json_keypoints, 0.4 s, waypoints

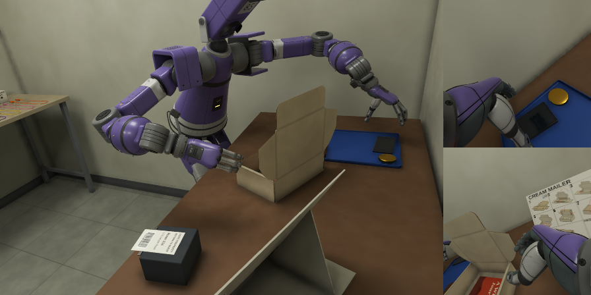R 489 -289 190, -3 84 -54, 100 3 0, 45, tips 15 17 124, 21 77 126, 4 77 125, -13 77 122. L 595 363 110, 1 0 -100, -94 -35 -1, 96, tips 15 14 122, 21 -107 123, 4 -108 124, -12 -109 121. Base. Camera 1142 -776 611, -74 52 -43, 61 78 -11
{"right": {"points": [492.5, -390.3, 254.3, 456.5, -290.4, 189.5, 521.7, -288.2, 189.7], "thumb": [14.6, 16.8, 124.3], "index": [21.0, 77.2, 125.5], "middle": [4.2, 76.8, 125.2], "ring": [-12.6, 77.4, 121.6]}, "left": {"points": [593.9, 362.6, 229.8, 541.1, 342.3, 109.1, 649.6, 383.2, 110.6], "thumb": [14.9, 14.0, 122.4], "index": [21.2, -107.2, 123.2], "middle": [3.6, -108.3, 124.4], "ring": [-12.4, -108.6, 120.9]}, "base": [0.0, 0.0, 0.000]}

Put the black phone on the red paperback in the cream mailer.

{"right": {"points": [492.4, -390.4, 254.2, 456.6, -290.5, 189.5, 521.5, -288.2, 189.6], "thumb": [14.7, 16.6, 124.3], "index": [20.9, 78.0, 125.5], "middle": [4.2, 77.5, 125.2], "ring": [-12.6, 77.2, 121.6]}, "left": {"points": [599.7, 373.1, 204.8, 547.9, 352.7, 83.7, 655.9, 395.1, 86.0], "thumb": [14.9, 14.7, 121.7], "middle": [3.6, -108.5, 123.7], "ring": [-12.5, -108.0, 120.4]}, "base": [-0.1, -0.2, 0.000]}
